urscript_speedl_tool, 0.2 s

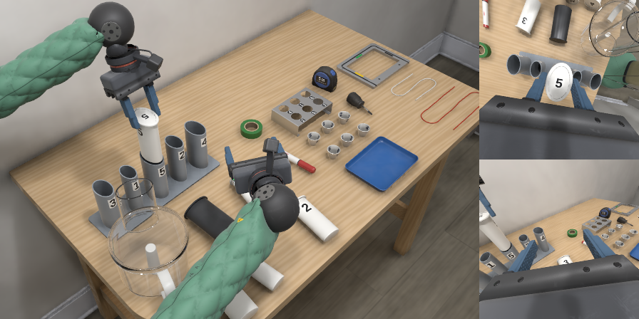R 26 763 782, -18 22 96, 97 -9 20, 90. L -204 735 852, 22 96 -20, -70 1 -72, 47. Camera 982, 0 71 70, 100 0 0

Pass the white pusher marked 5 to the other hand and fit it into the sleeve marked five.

speedl(in_tool([0.000, 0.001, -0.001, 0.00, 0.00, 0.00]), a=5) # right
rq_move(47) # right
speedl(in_tool([-0.007, 0.000, 0.021, 0.00, 0.00, 0.00]), a=5) # left
rq_move(156) # left
